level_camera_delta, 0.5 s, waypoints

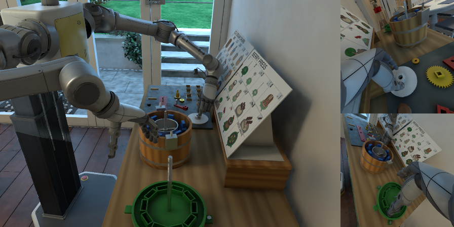R -100 406 542, 0 100 0, 78 0 63, 104, tips 9 -10 133, 25 112 135, 6 113 135, -11 113 131. L 154 602 1072, -28 96 0, 3 0 100, 28, tips 14 -20 135, 16 -81 135, 7 -47 80, -11 -43 71. Base. Camera 1463, 1 50 87, 100 -2 0

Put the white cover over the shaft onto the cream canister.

R500500500t500500500i500500500m500500500r500500500 L500519500500500500501t500500500i500500500m500500500r500500499 B500500500
